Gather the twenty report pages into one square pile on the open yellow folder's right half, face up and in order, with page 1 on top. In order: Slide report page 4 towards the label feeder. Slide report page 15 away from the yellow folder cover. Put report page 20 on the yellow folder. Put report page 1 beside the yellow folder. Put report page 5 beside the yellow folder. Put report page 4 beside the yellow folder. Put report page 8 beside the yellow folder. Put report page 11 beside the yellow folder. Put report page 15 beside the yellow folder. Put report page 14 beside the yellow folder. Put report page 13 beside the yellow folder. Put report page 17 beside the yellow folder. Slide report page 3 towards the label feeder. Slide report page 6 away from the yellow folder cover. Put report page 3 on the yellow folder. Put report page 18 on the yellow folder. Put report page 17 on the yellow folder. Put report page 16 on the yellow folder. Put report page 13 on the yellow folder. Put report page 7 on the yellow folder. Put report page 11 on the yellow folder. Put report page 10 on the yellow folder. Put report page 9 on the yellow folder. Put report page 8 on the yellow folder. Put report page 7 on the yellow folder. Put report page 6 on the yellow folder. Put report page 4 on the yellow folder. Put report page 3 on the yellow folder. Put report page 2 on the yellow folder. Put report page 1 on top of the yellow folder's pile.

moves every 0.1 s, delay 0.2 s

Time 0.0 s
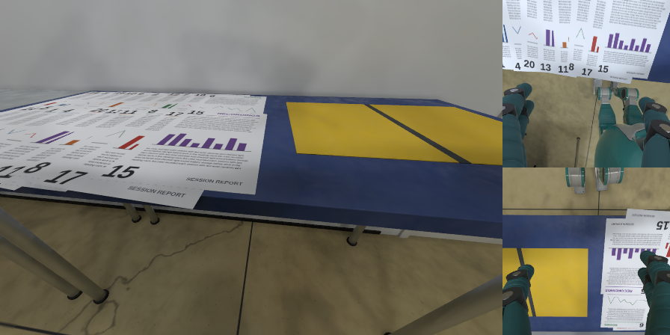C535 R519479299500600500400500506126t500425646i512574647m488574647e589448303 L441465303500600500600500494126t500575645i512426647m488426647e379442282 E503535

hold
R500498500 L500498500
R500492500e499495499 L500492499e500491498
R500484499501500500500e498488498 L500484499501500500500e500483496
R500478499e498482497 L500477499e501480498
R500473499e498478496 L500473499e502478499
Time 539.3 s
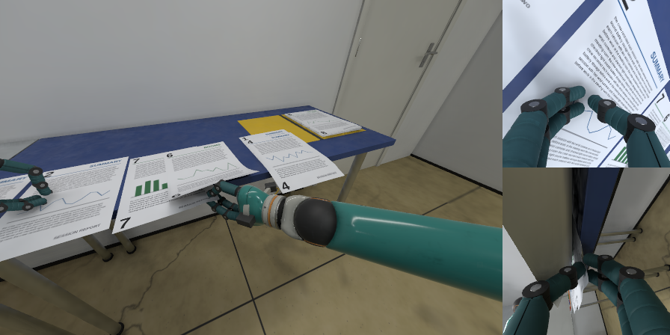C535 R478573324417526549522597487000t500491647i512505648m488505648e586533256 L380568322516591539535458583004t500511645i512490647m488490647e363484232 E500535

L546492519500502500500i500502499
L547492520500502500500
L547493520500503500500
L547494520
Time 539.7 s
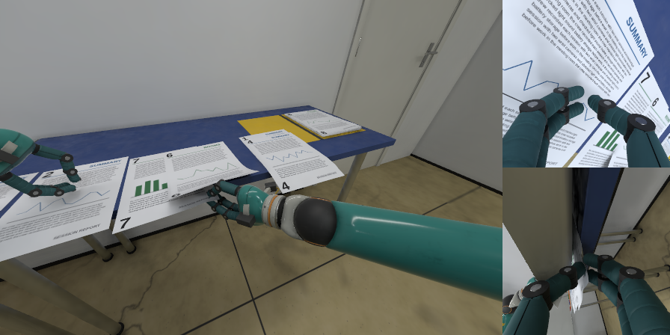C535 R478572324417526549522597487000t500491647i512505648m488505648e586533256 L396564330517590539537457582004t500511645i512490647m488490647e365485238 E500535

L547495520500502500500
L546496520500503500500
L546498520
L547500520500502500500
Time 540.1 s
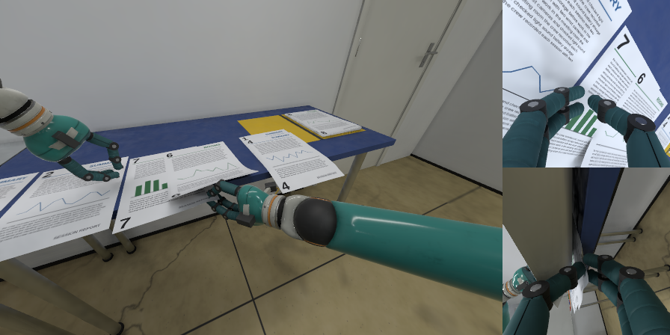C535 R478572324417526549522597487000t500491647i512505648m488505648e586533256 L417561339519590538540457581003t500511645i512490647m488490646e372492250 E500535

L547501520500503500500
L546502520
L547503520500502500500
L547505520500502500500
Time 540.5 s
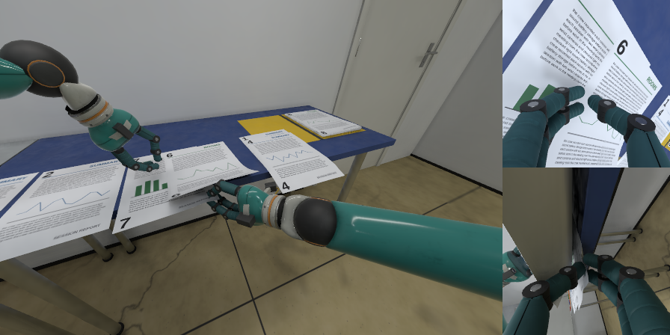C535 R478572324417526549522597487000t500491647i512505648m488505648e586533256 L438561348520591537543458580003t500511645i512490647m488490646e384498262 E500535

L546506520500502500500
L546507520500502500500
L546507520501502500500
L546508519501502500500
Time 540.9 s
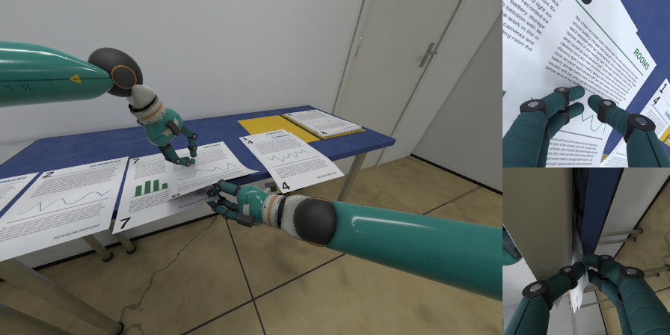C535 R478573324417526549522597487000t500491647i512505648m488505648e586533256 L459564357521591536546458579003t500511645i512490647m488490646e400503275 E500535

L534511515
L520513508
L508510503
hold
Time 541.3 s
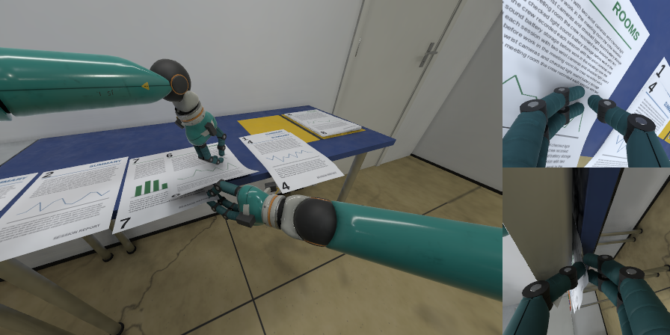C535 R478573324417526549522597487000t500491647i512505648m488505648e585533256 L476568364522591536548458577003t500511645i512490647m488490646e418504283 E500535

L500502500500501500500
hold
Li500498501m500499501
hold
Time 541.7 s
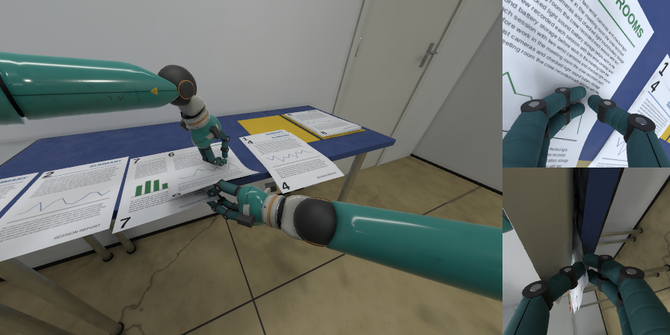C535 R478573324417526549522597487000t500491647i512505648m488505648e586533256 L477570365522591536548458577002t500511645i512492646m488491646e421505284 E500535

R502497495 Lm500498501
R508489482
R514483469 Li500497502
R518481460501500501500 Lm500497502
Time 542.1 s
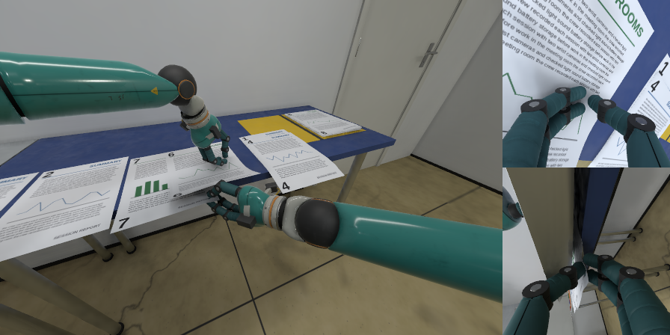C535 R478571322417526549522597487000t500491647i512505648m488505648e586533256 L477570365522591536548458577002t500511645i512492646m488492646e421505284 E500535

R519482456501500502500 Li500496502
R519484454501499502500e527504458
R519485453501499502500e525502455 Lm500497501
R519486452501500502500e524499453
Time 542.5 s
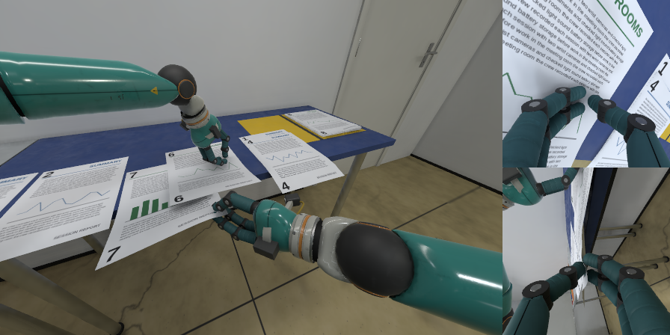C535 R487563304416524549521597488000t500491647i512505648m488505648e599534244 L477570365522591536548457577002t500511645i512491646m488491647e421505284 E500535

R519487451502500503500e522497451
R519489451e520495449 Li500496501m500497501
R518490450501499502500 Lm500496501
R519490452501499502500
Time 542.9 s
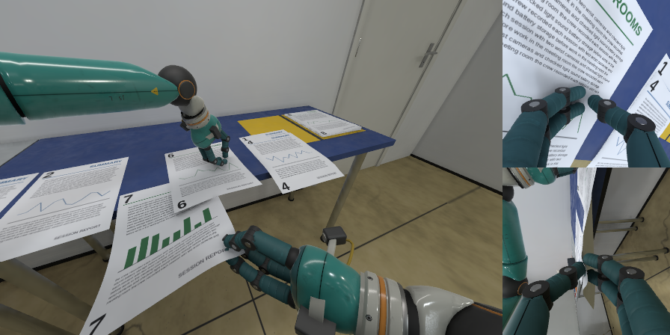C535 R495557283416521550518598490000t500491647i512505648m488505648e610534223 L477570365522590536548457577002t500511645i512491646m488491647e422505283 E500535

R522490459501500502500
R529488476 L499502499
R536485494501500501500 Li500496502
R541482509501501501500 Li500496502
